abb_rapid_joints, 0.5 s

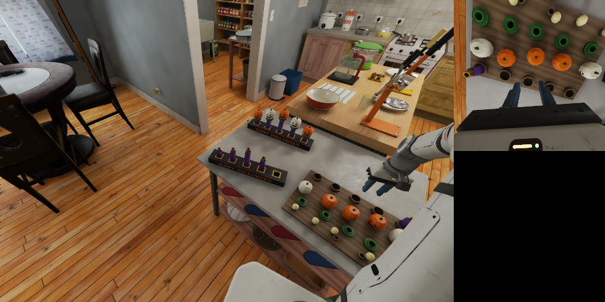R joints 15 32 100 1 48 -21, 590 -136 156, 0 1 -100, -11 99 1, 38. Torso joints 551. Base. Camera -4 188 745, 63 33 -71, 46 -89 0
MoveAbsJ [14.6,32.4,99.5,0.8,48.1,-21.4], vmax, fine, tool0;
g_MoveTo 38.5;
Set_torso [550.9];
Set_base [0.0,0.0,0.0];

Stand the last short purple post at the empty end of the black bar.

MoveAbsJ [26.6,38.4,90.1,-0.1,51.4,-33.5], vmax, fine, tool0;
